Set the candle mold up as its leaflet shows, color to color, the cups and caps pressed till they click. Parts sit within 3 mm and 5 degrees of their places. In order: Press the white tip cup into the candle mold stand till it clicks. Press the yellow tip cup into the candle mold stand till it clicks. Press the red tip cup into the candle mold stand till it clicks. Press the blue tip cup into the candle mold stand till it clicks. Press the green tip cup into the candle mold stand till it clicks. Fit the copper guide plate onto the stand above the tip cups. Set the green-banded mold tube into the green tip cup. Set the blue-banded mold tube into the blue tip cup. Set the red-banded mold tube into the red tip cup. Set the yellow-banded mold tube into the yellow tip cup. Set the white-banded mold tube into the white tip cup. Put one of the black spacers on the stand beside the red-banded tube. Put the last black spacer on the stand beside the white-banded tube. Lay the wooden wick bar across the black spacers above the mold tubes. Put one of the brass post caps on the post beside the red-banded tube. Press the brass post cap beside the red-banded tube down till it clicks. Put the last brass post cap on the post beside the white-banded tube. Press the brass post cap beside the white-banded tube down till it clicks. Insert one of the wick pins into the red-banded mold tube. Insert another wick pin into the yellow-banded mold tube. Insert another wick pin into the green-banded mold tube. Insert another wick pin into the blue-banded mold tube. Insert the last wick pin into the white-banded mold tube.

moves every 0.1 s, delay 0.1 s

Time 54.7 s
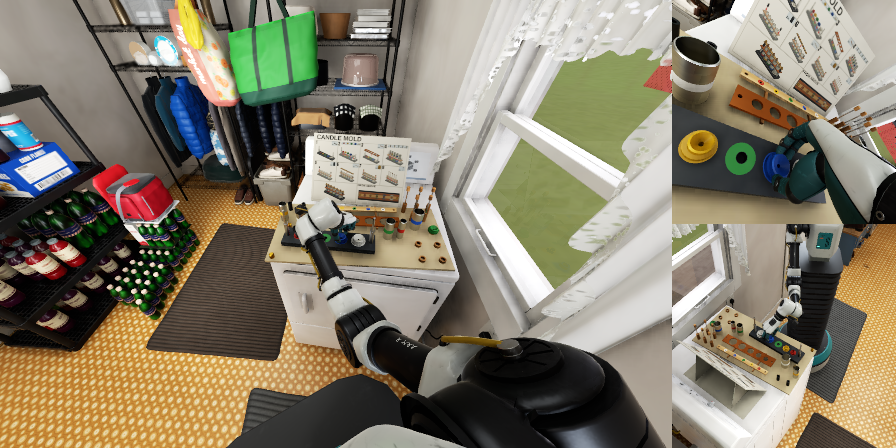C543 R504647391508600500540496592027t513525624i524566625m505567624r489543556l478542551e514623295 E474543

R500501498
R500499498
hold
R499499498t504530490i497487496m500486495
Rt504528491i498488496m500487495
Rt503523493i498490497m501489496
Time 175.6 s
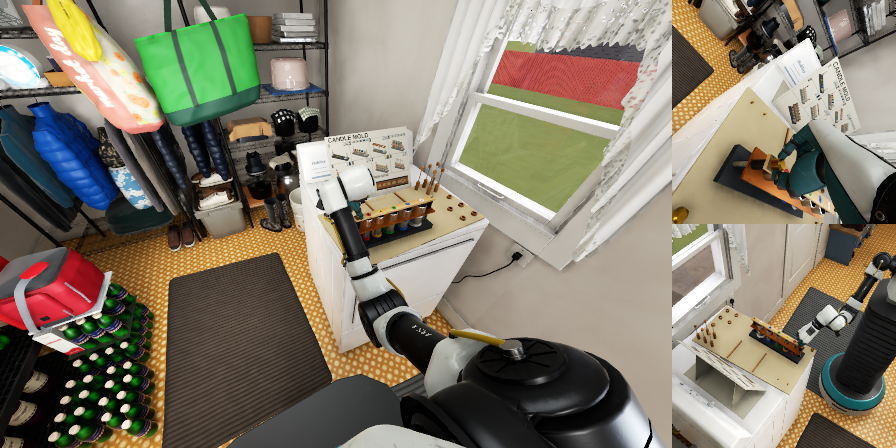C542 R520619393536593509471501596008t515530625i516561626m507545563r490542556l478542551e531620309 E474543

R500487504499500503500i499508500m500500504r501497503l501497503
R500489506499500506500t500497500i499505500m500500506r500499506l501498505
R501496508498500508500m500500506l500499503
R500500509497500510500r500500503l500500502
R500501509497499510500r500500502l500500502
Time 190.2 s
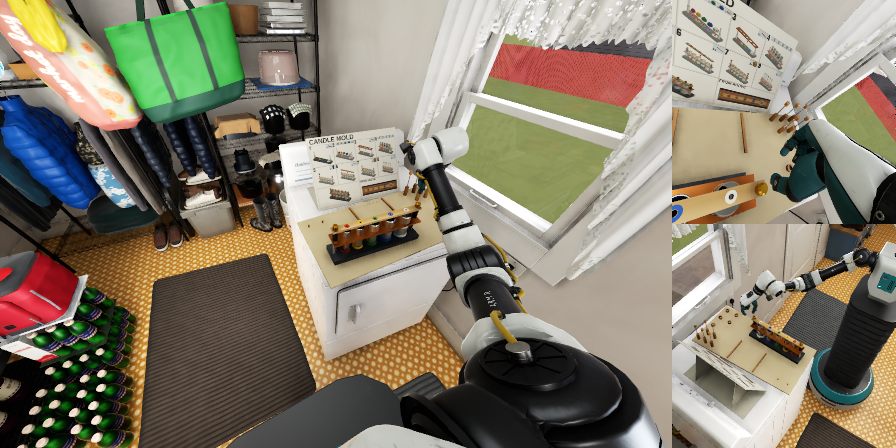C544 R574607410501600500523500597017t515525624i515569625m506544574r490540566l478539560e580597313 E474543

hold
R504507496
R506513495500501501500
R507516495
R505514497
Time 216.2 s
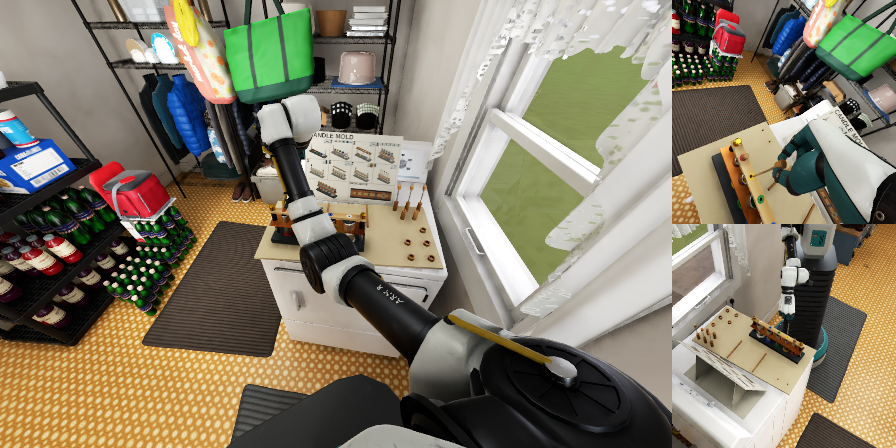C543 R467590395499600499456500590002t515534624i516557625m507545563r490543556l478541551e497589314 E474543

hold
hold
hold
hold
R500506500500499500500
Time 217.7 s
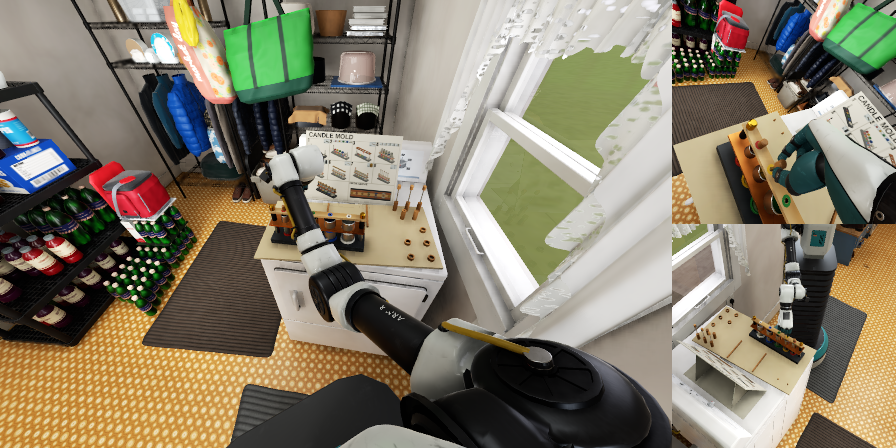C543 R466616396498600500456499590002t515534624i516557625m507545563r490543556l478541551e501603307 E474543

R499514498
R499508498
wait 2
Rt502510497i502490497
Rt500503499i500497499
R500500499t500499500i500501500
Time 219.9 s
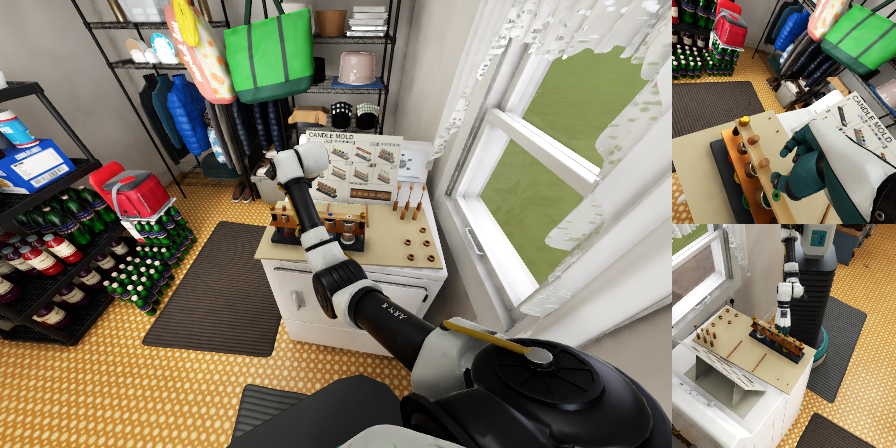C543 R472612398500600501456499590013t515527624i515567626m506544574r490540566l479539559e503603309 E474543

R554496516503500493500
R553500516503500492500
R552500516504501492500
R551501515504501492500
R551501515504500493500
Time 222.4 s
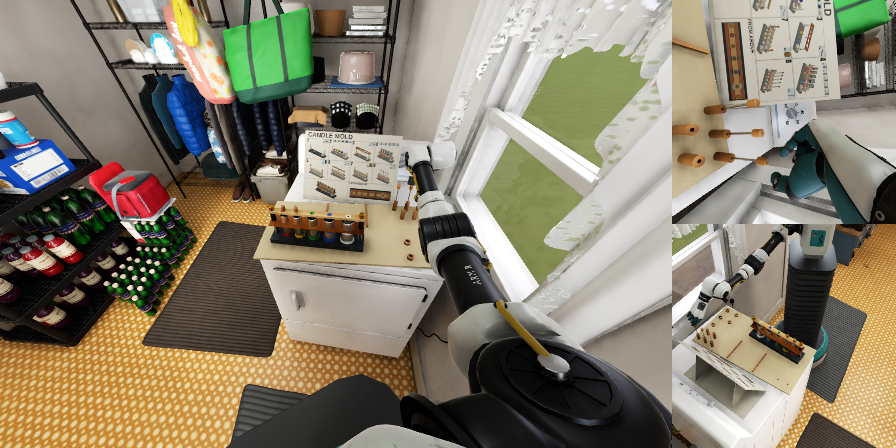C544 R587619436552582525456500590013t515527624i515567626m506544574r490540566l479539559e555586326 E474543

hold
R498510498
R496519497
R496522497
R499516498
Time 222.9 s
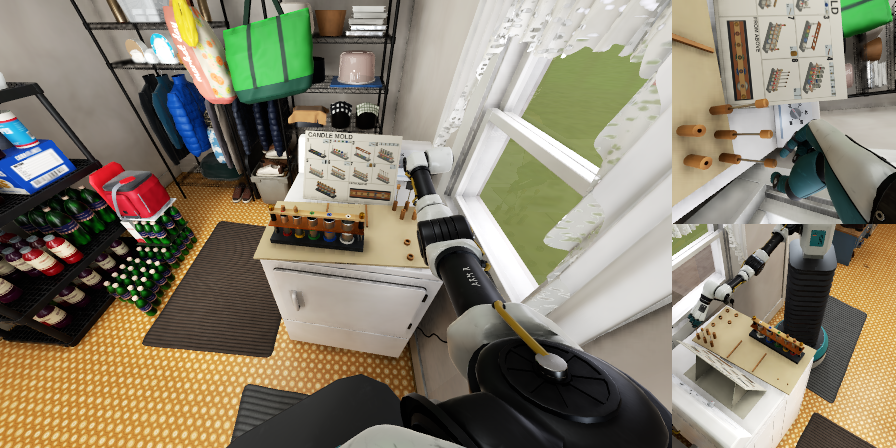C544 R586623436552582525456500590013t515527624i515567626m506544574r490540566l479539559e554587326 E474543

R500509498
hold
hold
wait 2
Rt500504500i500494500
hold
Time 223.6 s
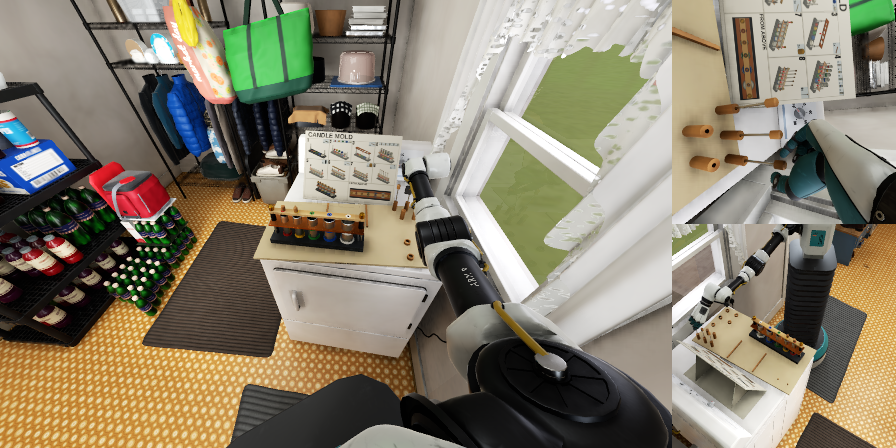C544 R587627436552582525456500590013t515527624i515567626m506544574r490540566l479539559e554587326 E474543

Rt500504500i501493500
Rt500504500i501493500
Rt500504500i501494500
Rt500504500i501493499
Rt500503499i500495498
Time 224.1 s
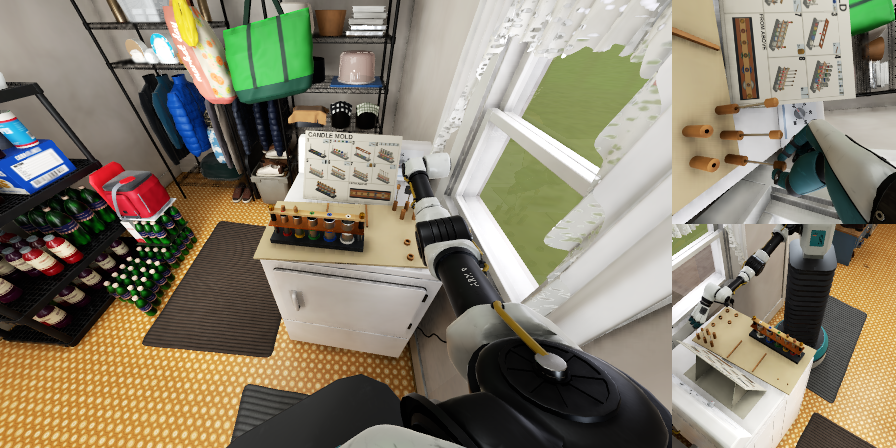C544 R587627436552582525456500590004t515532625i516558626m506544574r490540566l479539559e554587326 E474543

Rt500508497i501491496m500500498r500500498l500500498
Rt501513496i502487495m500500497r500500497l501500497
Rm500500497
R499497497t502513496m500500497r500500497l501501497
R499485497m500500497r500500497
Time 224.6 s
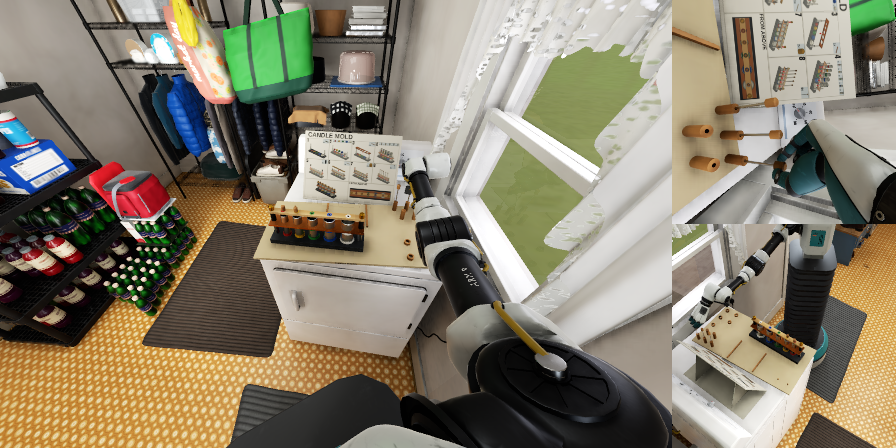C544 R587627436552582525456500590003t515532624i516556625m506544571r490540563l479539556e554587326 E474543

R499471497m500500497l500500498
R499456497m500500497r500500497l500500498
R496448496500499500500
R490446494500497500500m500500497r500501497l500501498
R481449490500495500500
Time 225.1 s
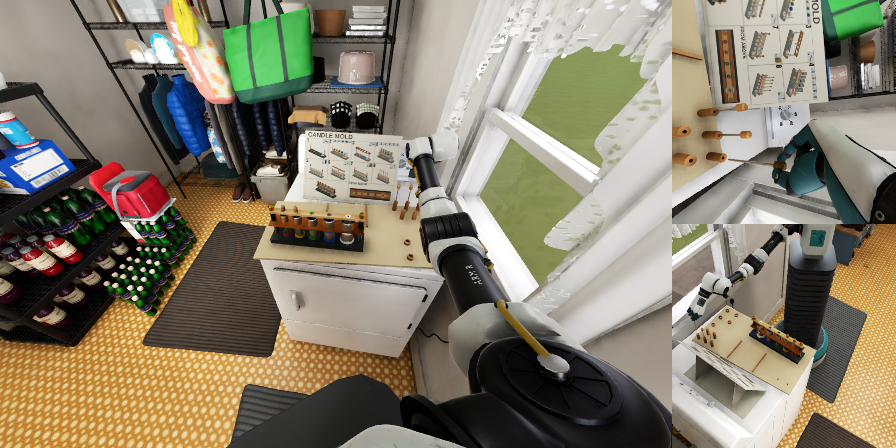C544 R585608436552582526456500590002t515533624i516556626m507544567r490540559l479540553e555585326 E474543

R471458485500492500500
R461467481500489501500m500500497r499501499l500501499
R455480478499487501500
R450488477500486500500
R449495477500486500500m500501499r500501499l500500499
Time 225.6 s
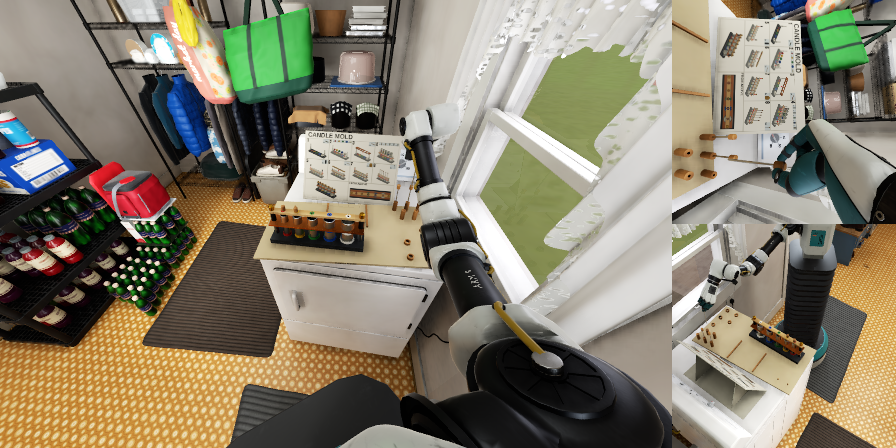C544 R568590428546582534441500580003t515533624i516556626m507544563r490541557l478542552e556588325 E474543

R447497477499485501500
R448498477499485501500
R448498478500485500500
R448498478500486500500
R448497478499486501500
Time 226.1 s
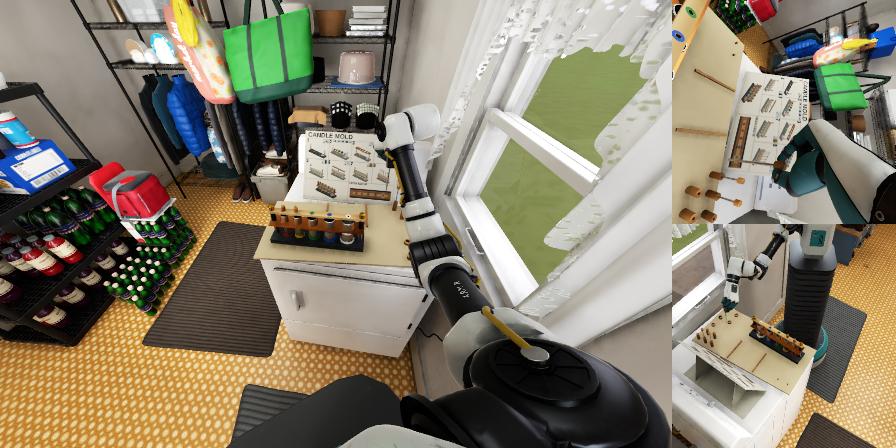C544 R541588417536582545422500562003t515533624i516556626m507545563r490542556l478542551e552597321 E474543

R448497477499485501500
R449497477500485501500
R449497477500486500500
R450497478500486500500
R449496478500485500500
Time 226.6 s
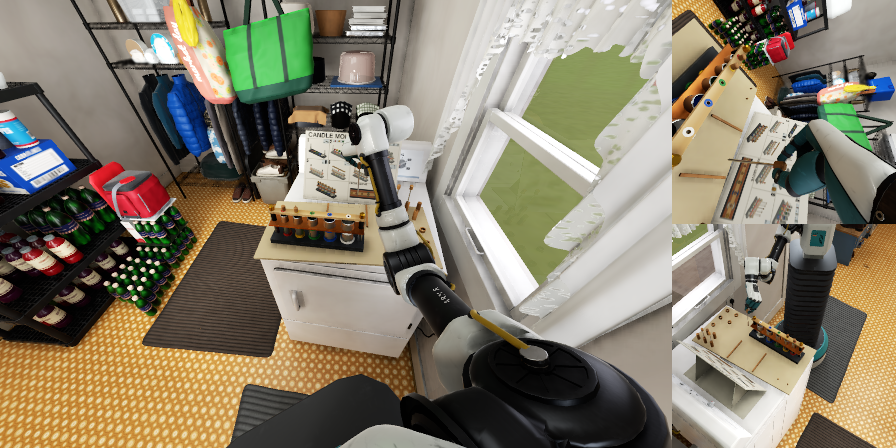C543 R512586406522582553408500538003t515533624i516556626m507545563r490542556l478542551e535603319 E474543

R450497478499485501500
R449497478499486501500
R450499478500486500500
R453503479500487500500
R460507482500488500500
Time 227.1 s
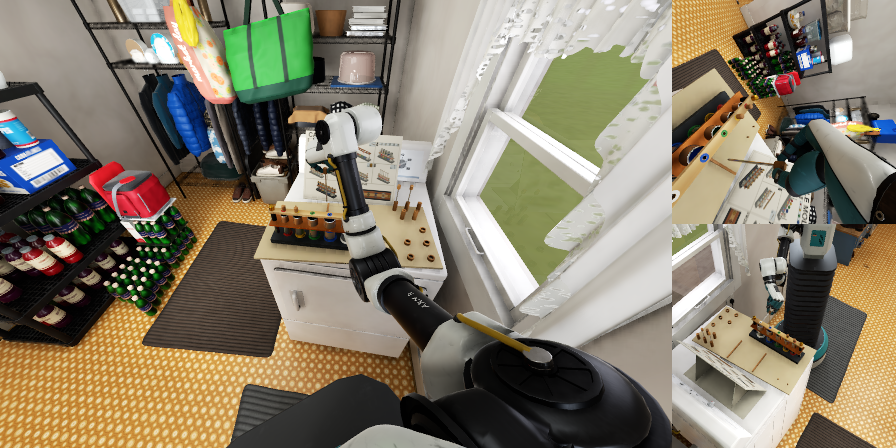C543 R486586395507582556401499514003t515533624i516556626m507545563r490542556l478542551e517603315 E474543

R475512488500493500500
R488515494500497500500
R497511498
hold
R500501498
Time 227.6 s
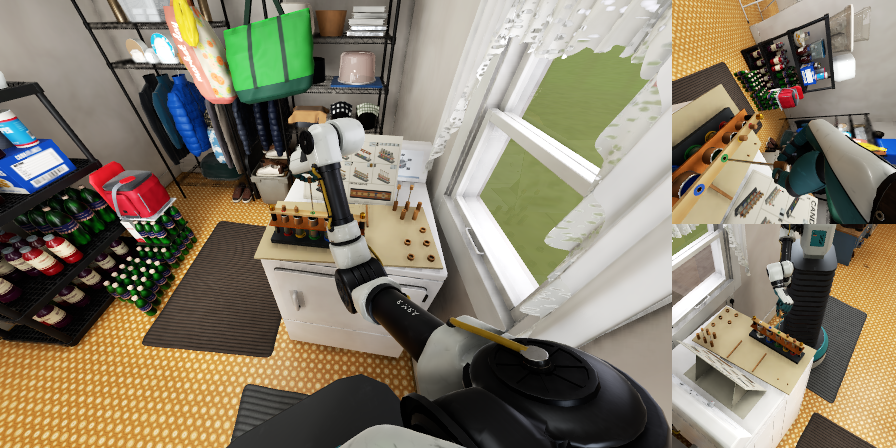C543 R479591393504582557400499507003t515533624i516556626m507545563r490542556l478542551e513606312 E474543

hold
hold
hold
R498505499
R498511500500499501500
R498517500
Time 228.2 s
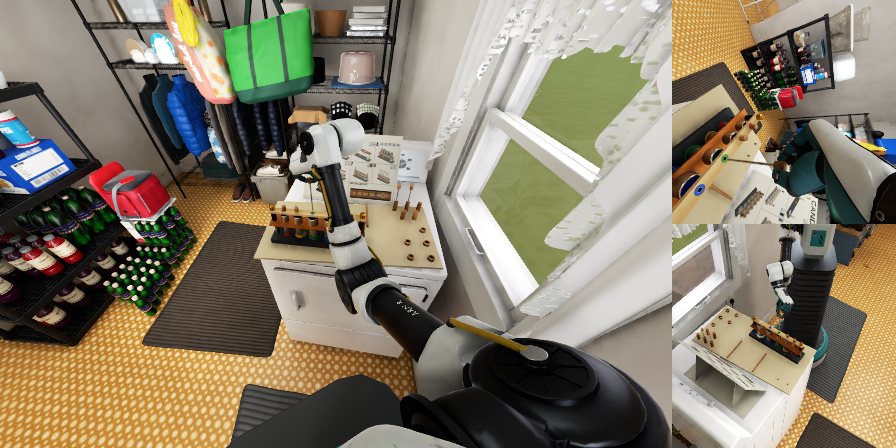C543 R479591392504582557400499507003t515533624i516556626m507545563r490542556l478542551e513606312 E474543

R500520499500500500500
R499528498
R499536498
R499540499
R500538499
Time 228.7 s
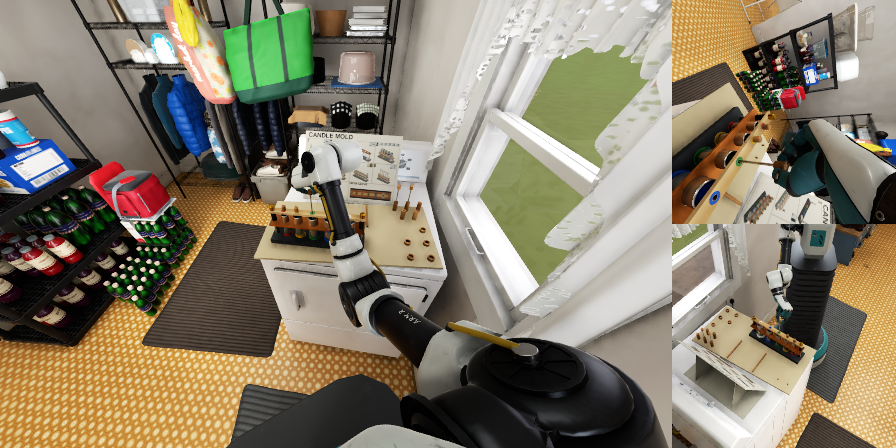C543 R479606393503583556400499507003t515533624i516556626m507545563r490542556l478542551e517614306 E474543

R500533499
R499525499
R499519498
R499514498
R500508498
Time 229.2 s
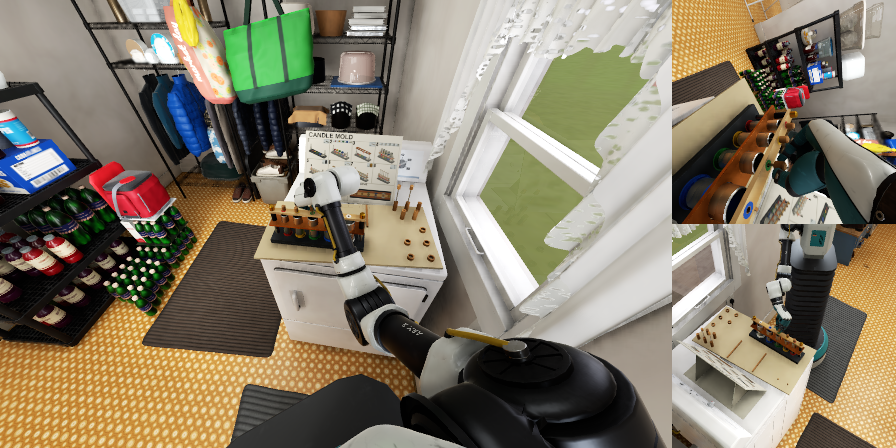C543 R479619393503583556400499507003t515533624i516556626m507545563r490542556l478542551e518619301 E474543

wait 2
R499501499
hold
Rt501507498i501494498
R500500499t501500500i500499500
R500499499t500498500i500502500
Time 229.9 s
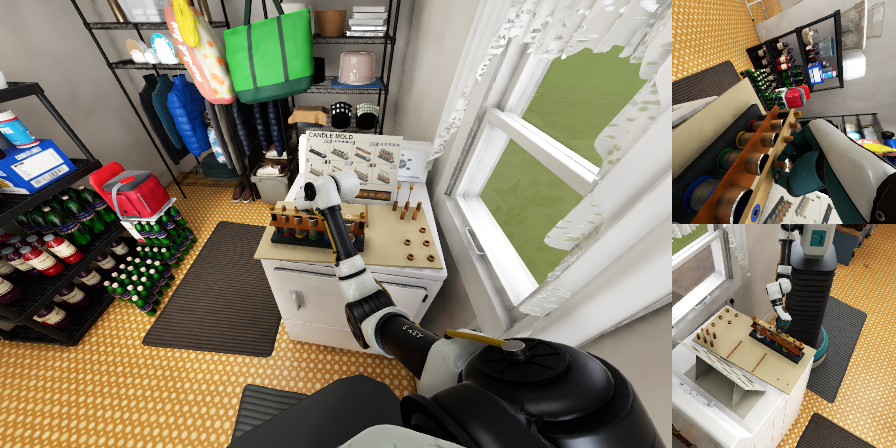C543 R479621393503583556400499507003t515532624i516557626m507545563r490542556l478542551e519619301 E474543

Rt500496500i499504500
R499493499t500493500i499510499m500500502r500499502l500499501
R500482499t500493500i499510499m500497504r500497503l501497503
R508476501498504501500t500498500i499506500m500499505r500499506l501498505
R523478505495509502500t500501500i500502500m500499508r500499504
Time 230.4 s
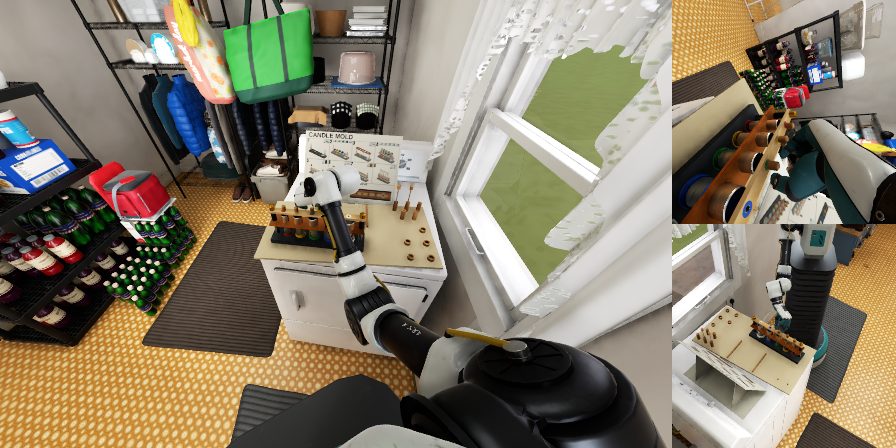C543 R479616393503583556400499507015t515525624i515566625m507543565r490540558l478539553e518618302 E474543

R535486509493514502500r500500503
R541491512493516502500r500500502l500501503
R540496512492516503500t500501500m499500502r500500502
R539498511492515503500m499500502r500500502l500500502
R539500510492515503500r500500502l500500501
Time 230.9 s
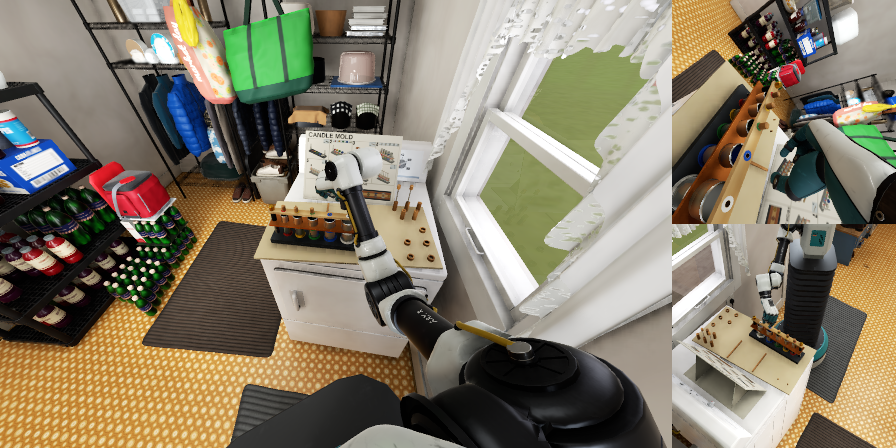C543 R498611398512589543405497532014t515527624i515567625m506543572r490540563l478540558e529614309 E474543

R540501511493516502500r500500502l500500501
R538503510493515502500l501500501
R534505509493514502500
R527507507495511502500
R517509505497507501500
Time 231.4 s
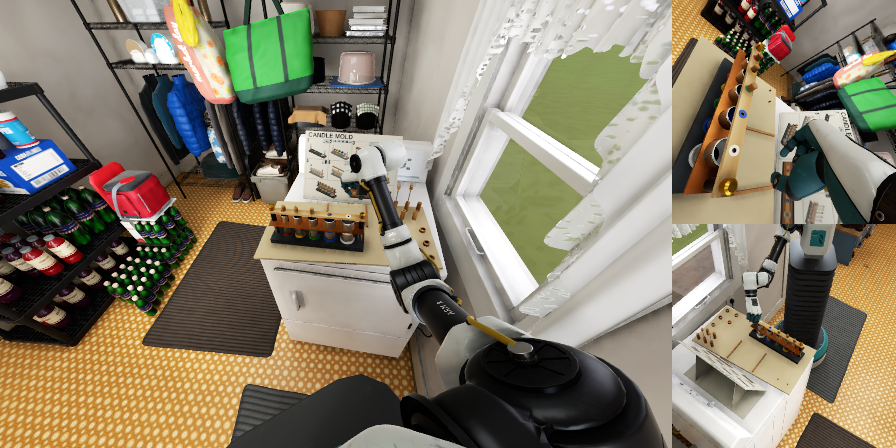C543 R518613404517595526418499557013t515527624i515567625m506543574r490540566l479540559e545609314 E474543

R508509501l500499500
R502505499500501500500
hold
hold
hold
R500500499 B504502498
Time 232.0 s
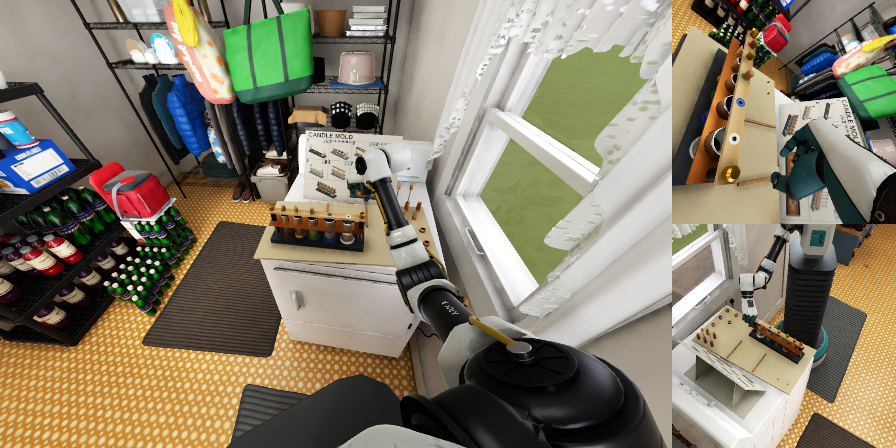C543 R521615405517595524420499560013t515527624i515567625m506543574r490540566l479539559e546609313 E474543

B510505493
B518509488
B525512484
B532515480
B537518476
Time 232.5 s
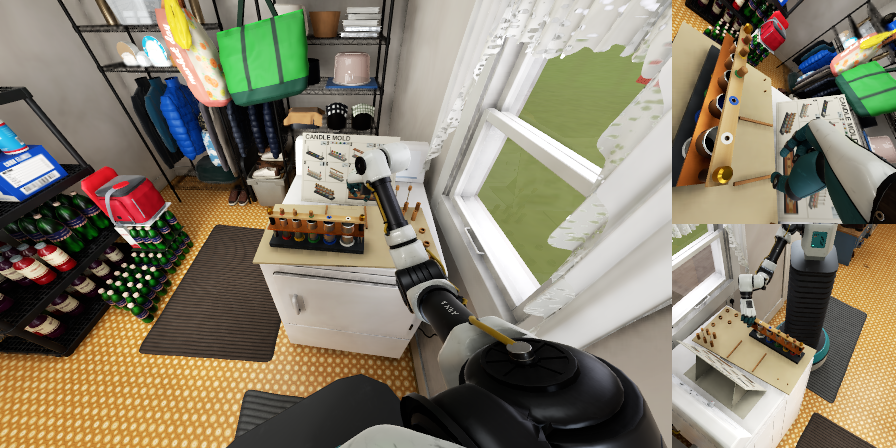C543 R520615405517595525420499559013t515527624i515567625m506543574r490540566l479539559e545610315 E474543

B541520473
B544521472
B546522471
B547523470
B545522470
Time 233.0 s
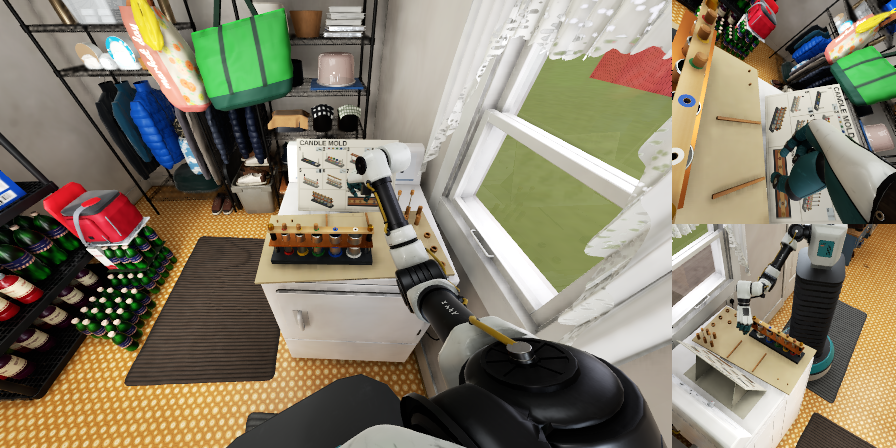C543 R521615405517595524420499559013t515527624i515567625m506543574r490540566l479539559e545609315 E474543

B544521471
B540519474
B536517477
B529514481
B523511484
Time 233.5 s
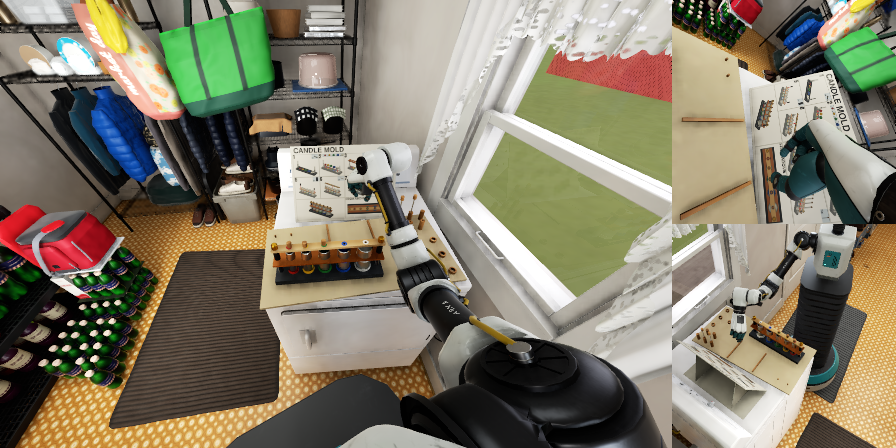C544 R522615404517595524420500559013t515527624i515567625m506543574r490540566l479539559e548609313 E474543

B515508488
B507505492
hold
hold
hold
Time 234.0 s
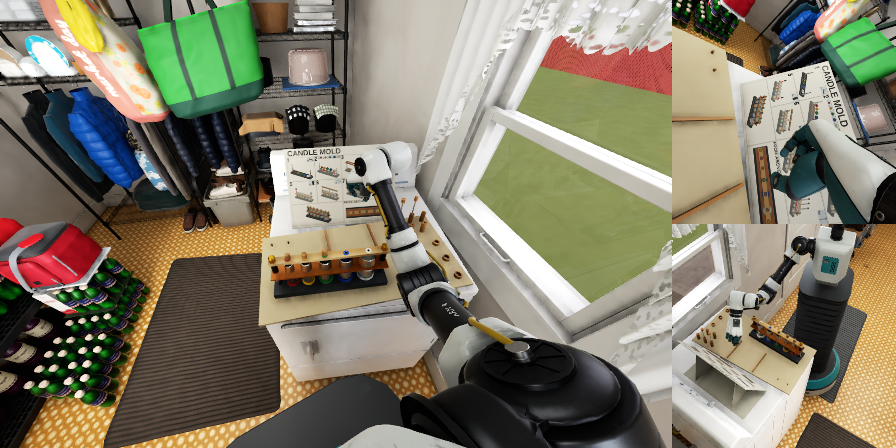C544 R519615399517595524420499560013t515527624i515567625m506543574r490540566l479539559e545610307 E474543

hold
hold
hold
hold
hold
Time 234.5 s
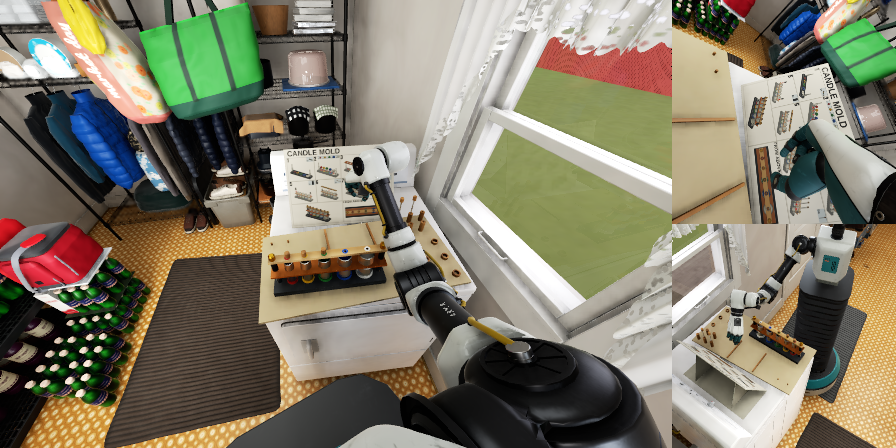C544 R518615401517595524420499560013t515527624i515567625m506543574r490540566l479539559e543610308 E474543

hold
R511500500499504502500
R522501504497509504500
R534502508496513505500
R539503509495515506500
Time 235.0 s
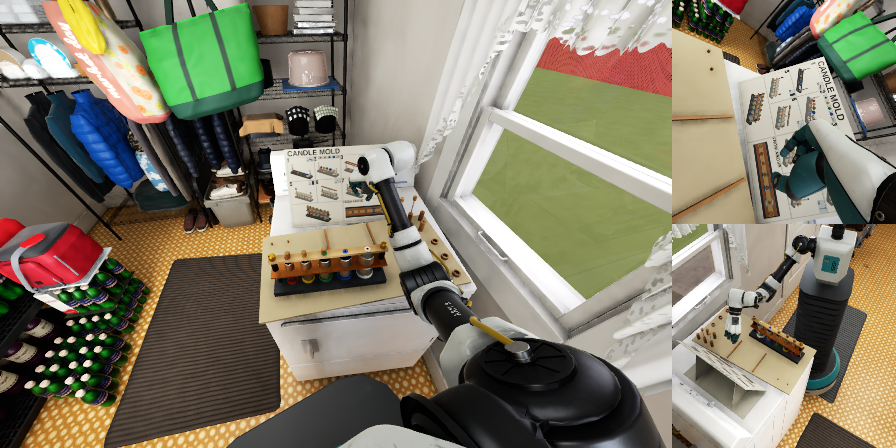C544 R523615402516596522423498564013t515527624i515567625m506543574r490540566l479539559e547609309 E474543

R542503510495516507500
R543503510494516508500
R542503509495516507500
R542503509495516507500
R539503507495515506500
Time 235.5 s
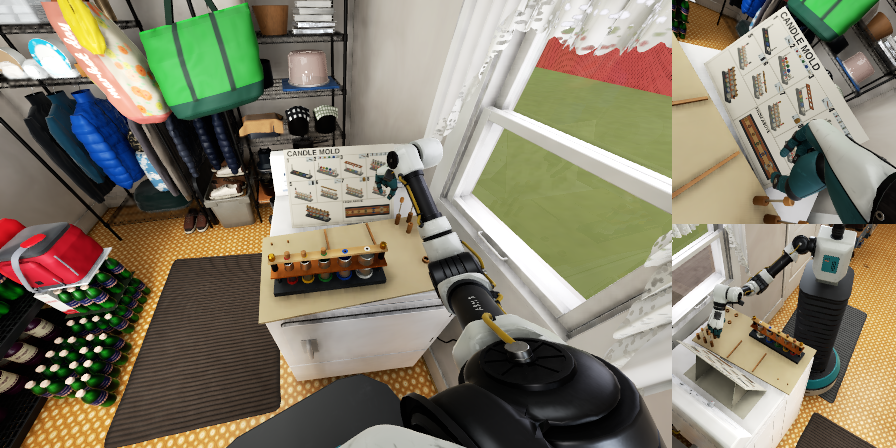C544 R544616407508599508444498583013t515527624i515567625m506543574r490540566l479539559e561602310 E474543

R535502506496514505500
R526502503497511504500
R518501501498507502500
R508500499499503501500
hold
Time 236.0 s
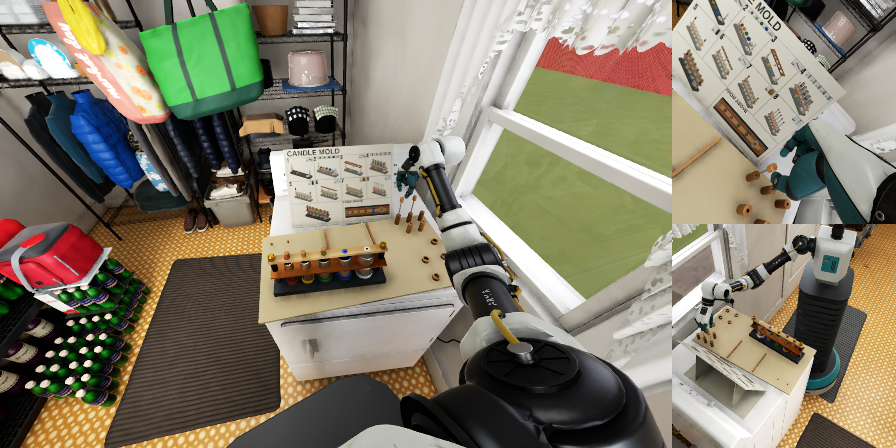C544 R560618411500600500464500593013t515527624i515567625m506543574r490540566l479539559e567596311 E474543

hold
R500499496
hold
R500505497
R498515498
R497521498501501499500
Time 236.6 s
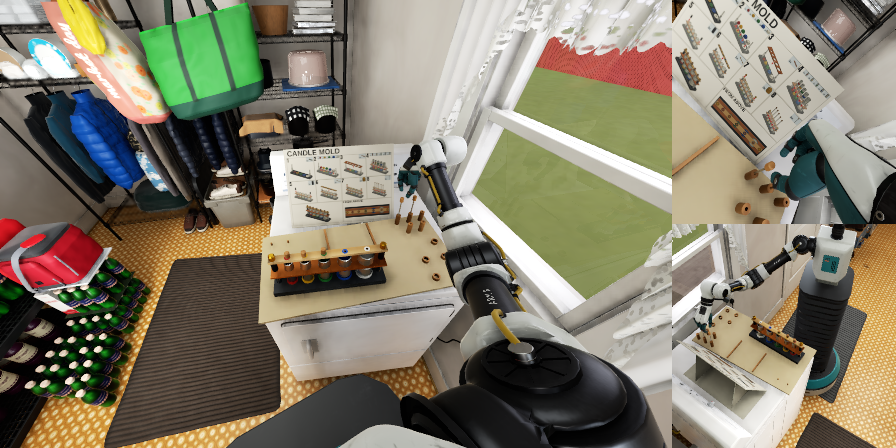C544 R560618412500600500464500593013t515527624i515567625m506543574r490540566l479539559e567596311 E474543

R498519497
R499512497
R500505497500500500500
R500501497
hold
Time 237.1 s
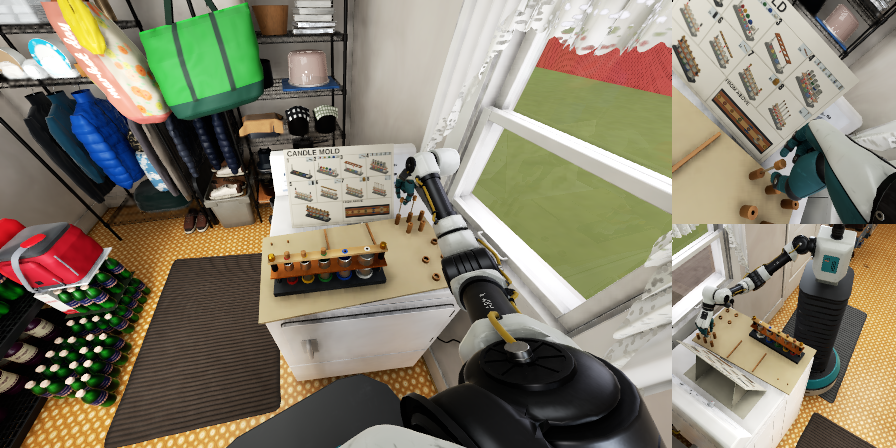C544 R559626412501600500464500593013t515527624i515567625m506543574r490540566l479539559e566599310 E474543

R500499496
Rt500504500i500496500
hold
Rt500504500i500496500
Rt500504500i500496500
Ri500496500
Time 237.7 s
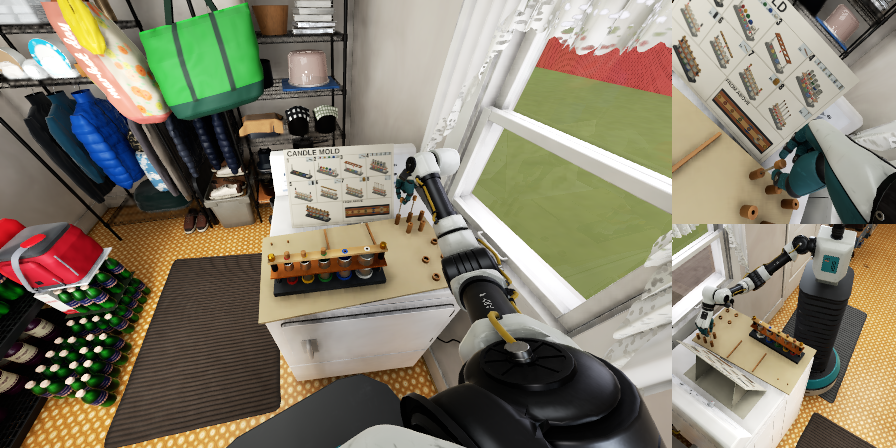C544 R559626412500600500464500593007t515531624i515564625m506543574r490540566l479539559e566599310 E474543

Rt500504500i500496500
Rt500504500i501495500
Rt500504500
Rt500503499i500496499
Rt501508497i501492497m500500498r500501498l500501498
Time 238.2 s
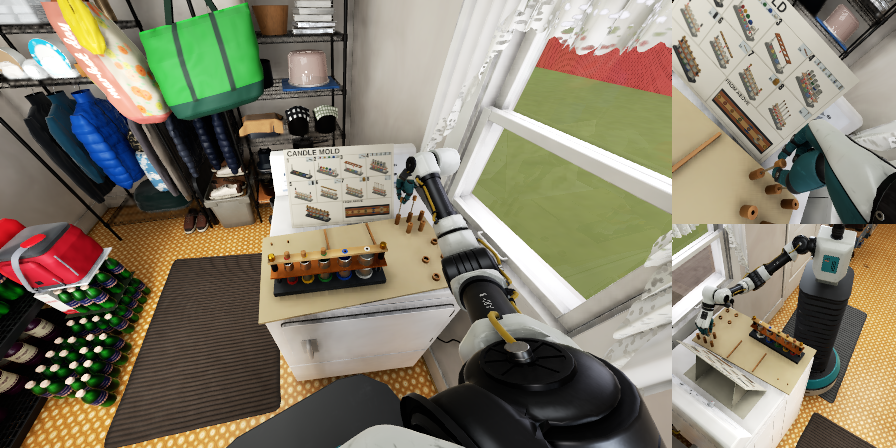C544 R559626412500600500464500593002t515534625i516560626m506543574r490540566l479539559e566599310 E474543

R500497497t501512495i502488495m501500497r500500497l501500497
R500485496t501512496l501501497
R500470496t501513496i502488496m500500497r500500497l501501498
R500455495m500500497r500500497l500500498
R498447494500499500500m500500497l500500498
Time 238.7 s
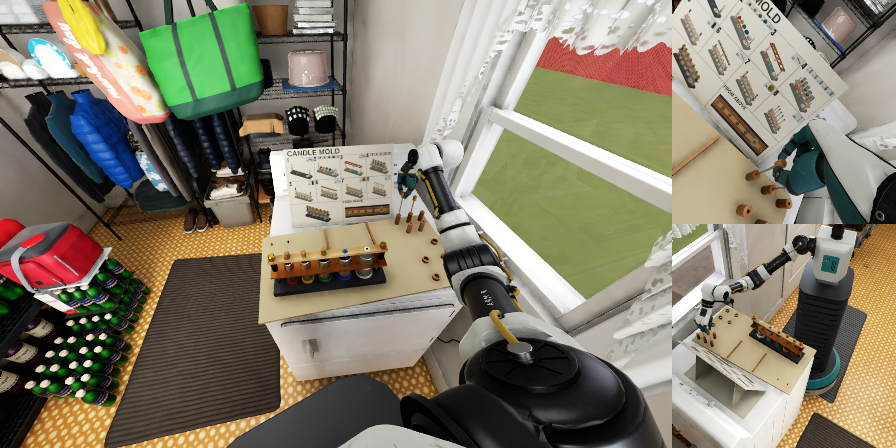C544 R559618412501600500464500593001t515535624i516559625m506543570r490540562l479540556e567597311 E474543

R492446488500497500500m500500497r500500497l500500498
R486449481500494500500
R479457472500490500500m500500497r500501497l500501498
R473467465500487501500
R467480459500485501500m500500497l500501498
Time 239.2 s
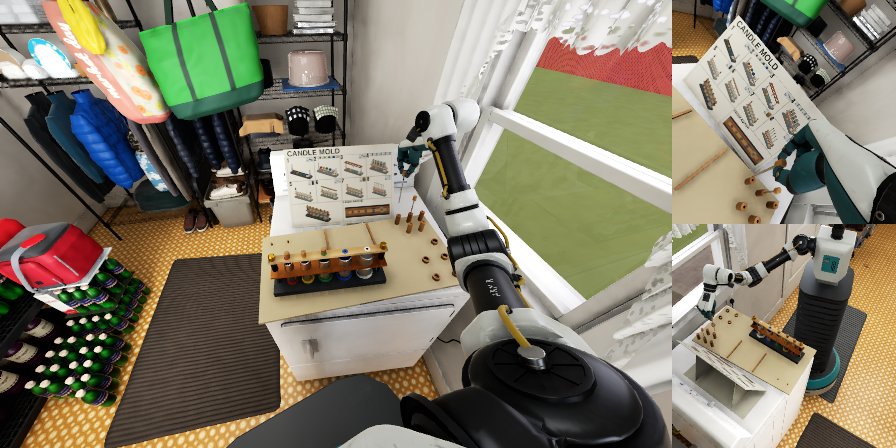C544 R552593404501600501454500589001t515535624i516559625m507544566r490541558l479541553e567590315 E474543

R465488456500484501500m500501498r499501499
R462493455499483500500
R462495455499483500500
R461496455499483501500m500501499r500501499l500501499
R462497454499482501500
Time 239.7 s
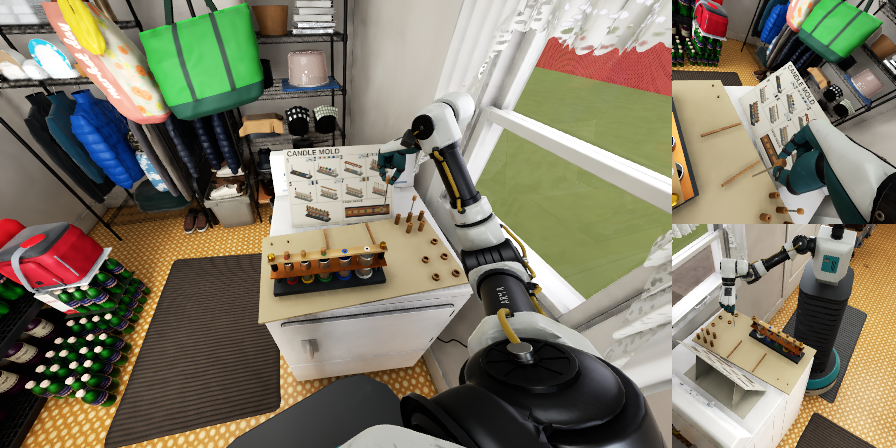C544 R534587383501600501431500572001t515535624i516559625m507545563r490542557l478541551e574592310 E474543

R462496454499482501500
R461496455499483501500
R460498456499483501500
R460499455499483501500
R463502458499484500500
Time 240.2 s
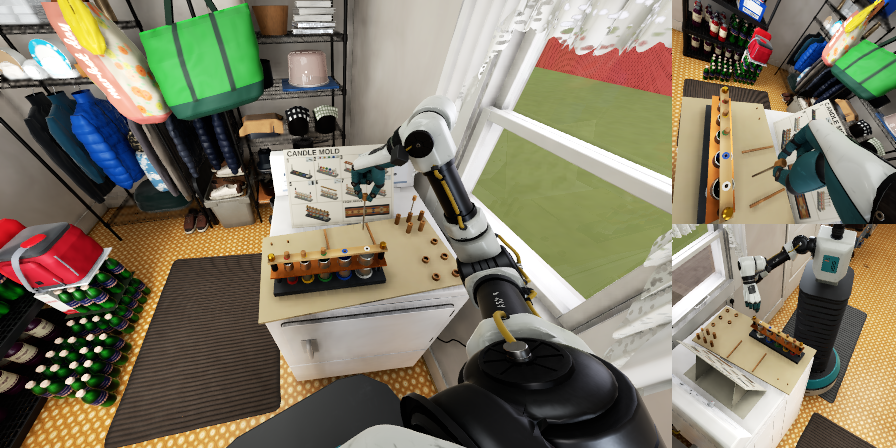C544 R514585358499600500411499546002t515535624i516559625m507545563r490542556l478542551e571597309 E474543

R467506463499485500500
R477512476499490500500
R488515488
R496512496t502512497r500501500
R498505498500499500500
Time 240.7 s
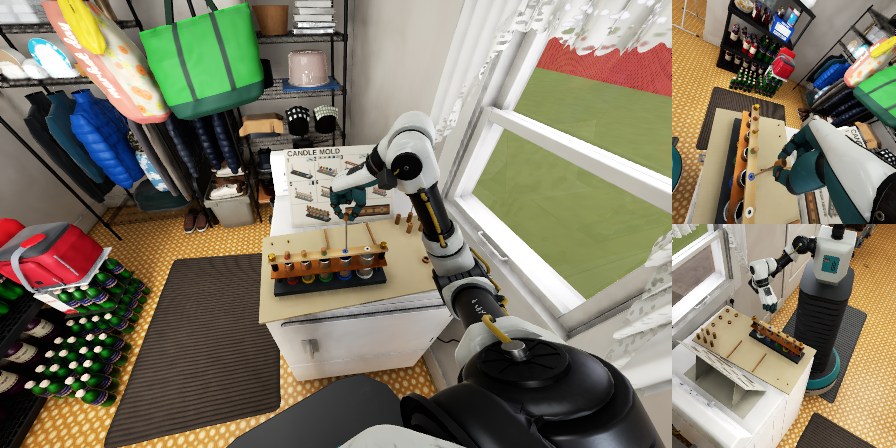C544 R505590348499600500406500533002t515535624i516559625m507545563r490542556l478542551e563604308 E474543

hold
hold
R497500498500500500500
hold
hold
R497505500
